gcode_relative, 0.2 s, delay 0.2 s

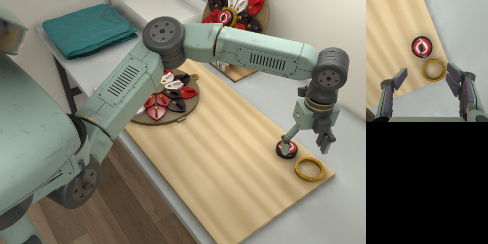R 732 -262 87, -1 0 -100, 81 -58 -1, 88. Base. Camera 95 -487 787, 49 51 -71, 71 -70 -2

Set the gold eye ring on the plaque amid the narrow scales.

G91 G1 X0.8 Y-2.0 Z-6.2
